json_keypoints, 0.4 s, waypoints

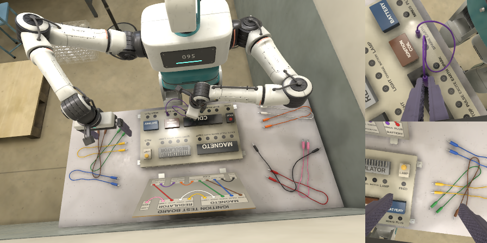R 383 -333 259, 0 0 -100, 0 -100 0, 128. L 262 -18 126, -13 -21 -97, -93 36 5, 9. Base. Camera 653 -1 1017, -37 -6 -93, 6 99 -9
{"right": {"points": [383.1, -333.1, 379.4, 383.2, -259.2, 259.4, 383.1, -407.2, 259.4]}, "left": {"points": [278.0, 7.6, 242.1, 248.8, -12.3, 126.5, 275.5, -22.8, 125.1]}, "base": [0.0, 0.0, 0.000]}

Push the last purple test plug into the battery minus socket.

{"right": {"points": [383.1, -333.3, 379.3, 383.1, -259.3, 259.3, 383.1, -407.3, 259.2]}, "left": {"points": [258.2, -105.5, 228.2, 217.0, -171.8, 136.5, 235.6, -180.1, 136.4]}}
